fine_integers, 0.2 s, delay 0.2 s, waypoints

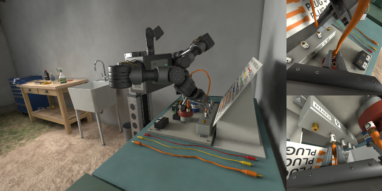R 550 -185 935, 24 67 -71, -94 33 -1, 14. L 435 -159 935, 46 -54 -70, -76 -65 0, 14. Base. Camera 832 -958 1237, -66 70 -26, 74 67 -9
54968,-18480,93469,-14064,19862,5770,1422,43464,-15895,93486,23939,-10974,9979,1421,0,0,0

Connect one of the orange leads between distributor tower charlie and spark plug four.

54968,-18480,93069,-13990,19981,5847,31,43464,-15895,92886,23970,-11002,9919,31,-1,0,-10
